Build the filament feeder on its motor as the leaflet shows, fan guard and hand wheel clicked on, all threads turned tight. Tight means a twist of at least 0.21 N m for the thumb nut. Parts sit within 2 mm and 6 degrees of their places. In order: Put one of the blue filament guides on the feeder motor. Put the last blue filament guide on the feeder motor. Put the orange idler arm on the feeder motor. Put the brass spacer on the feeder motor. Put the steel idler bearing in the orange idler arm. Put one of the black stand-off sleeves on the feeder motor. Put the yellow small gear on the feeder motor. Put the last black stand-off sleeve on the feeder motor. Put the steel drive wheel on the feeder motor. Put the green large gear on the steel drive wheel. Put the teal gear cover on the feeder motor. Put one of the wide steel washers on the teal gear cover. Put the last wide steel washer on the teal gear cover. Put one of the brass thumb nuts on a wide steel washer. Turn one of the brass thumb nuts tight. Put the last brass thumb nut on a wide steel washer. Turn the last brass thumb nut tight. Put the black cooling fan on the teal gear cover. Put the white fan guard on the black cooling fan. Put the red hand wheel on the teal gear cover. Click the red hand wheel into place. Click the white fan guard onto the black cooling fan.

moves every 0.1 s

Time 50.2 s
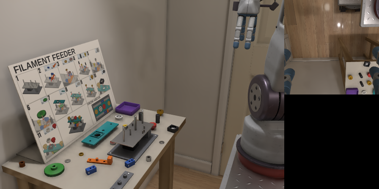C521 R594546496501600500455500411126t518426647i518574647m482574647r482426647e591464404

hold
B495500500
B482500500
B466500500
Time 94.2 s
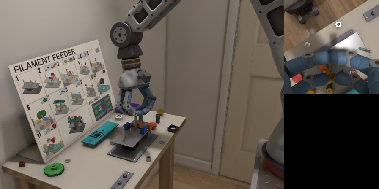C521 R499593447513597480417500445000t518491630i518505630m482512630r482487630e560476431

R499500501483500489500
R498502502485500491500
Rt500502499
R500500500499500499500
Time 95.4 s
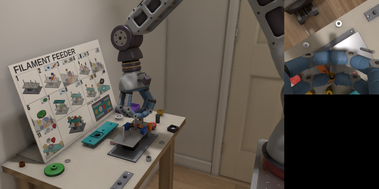C521 R499597447513597479417499445000t518492630i518505630m482512630r482487630e559476432

R500523500
R500524500
R500519500
R500511500
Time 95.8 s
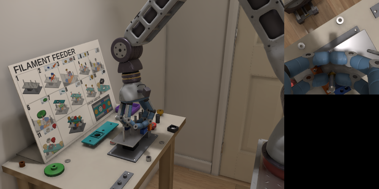C521 R499605447513597479417499445000t518492630i518505630m482512630r482488630e554479434

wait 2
R500500500t500501499
hold
Rt500498500i500502500m500499500r500501500
Rt500493500i500509500m500503500r500497500
Rt500490501i500514501m500506501r500494501
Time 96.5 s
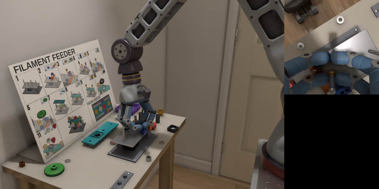C521 R499606447513597479417499445002t518489630i518507630m482512630r482487630e553480434

hold
Rt500496500i500507500
Rm500502500
hold
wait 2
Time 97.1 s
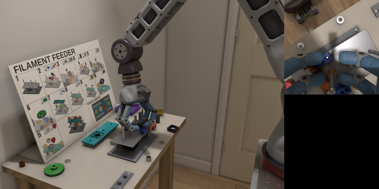C521 R499606447513597479417499445021t518481630i518518630m482518631r482482631e553480434

R500488500t500499500i500501500m500501500r500499500
R500474500t500496500i500505500m500505500r500495500
R500460499501503499500t500492500i500508500m500508500r500492500
R500456496502508499500t500490500i500511500m500511500r500489500
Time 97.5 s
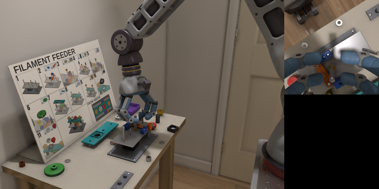C521 R499599447513597479416499445026t518479630i518521630m482521631r482479631e558477432

R501463492503517498500t500489502i500512502m500511502r500488502
R502475488503526496500t500489507i500512507m500512507r500488507
R499487485503531495500t500490510i500512511m500512511r500488511
R497493485503532494500t500489513i500511513m500512513r500489513
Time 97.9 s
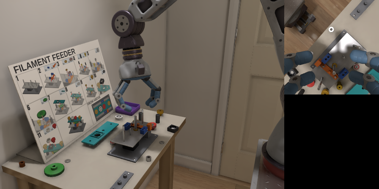C521 R499585443511597480403506476058t518463637i518537637m482537637r482463638e566472427

R495499486503532494500t500489509i500511509m500511509r500489509
R492501487502532494500t500489506i500510505m500510505r500490505
R489502490501532494500t500489502i500510502m500510502r500490502
R486506495501529494500t500489500i500511500m500510500r500489500
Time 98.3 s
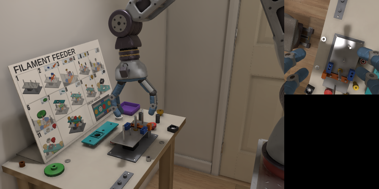C521 R496585438510597479402513516082t518451647i518549646m482549646r482451647e564472426

R487519502501519496500t500489500i500511500m500511500r500489500
R490533509500509499500t500489500i500512500m500512500r500488500
R495543509t500489500i500512500m500512500r500488500
R499544504t500489500i500512500m500511500r500489500
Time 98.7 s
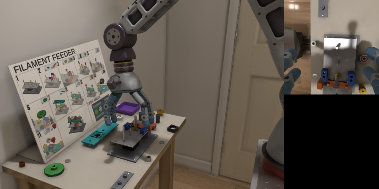C521 R492596440509597477409517538114t518435647i518565647m482565647r482435647e556477429

R500538501t500492500m500508500r500492500
R500529501
R500516500i500501500
hold
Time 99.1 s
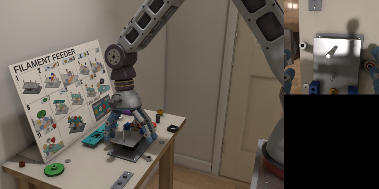C521 R491608440509597477409517538126t518427647i518573646m482573647r482427647e549482432

hold
R500500500
R501501500
R502506501
R504510502
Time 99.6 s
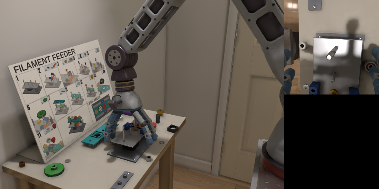C521 R492610440508597477409517538126t518427647i518573646m482573647r482427647e549482432

R503511502
R502509501
hold
R501503500500500499500
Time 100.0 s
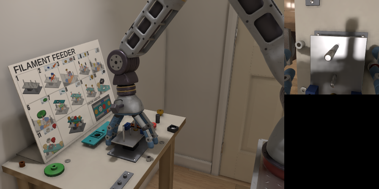C521 R493613440508597477409516538126t518427647i518573646m482574646r482427647e548483433

hold
R500502500
Rm500498501
R496502499
R493502499
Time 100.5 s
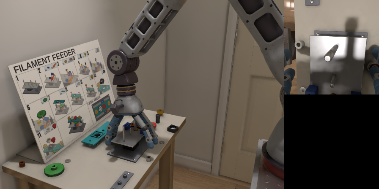C521 R492613440508597478409516538126t518427647i518573646m482574646r482427647e548483432

R490502498
R490502498m500498501
R489502498m500497501
R490501498
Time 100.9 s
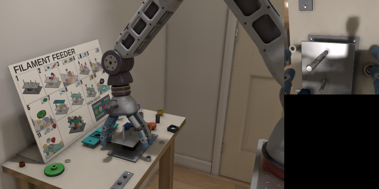C521 R488613440508597478409516538126t518427647i518573646m482574647r482427647e545485432

R493497498
R498494499
R500494500m500500499
Rm500501500
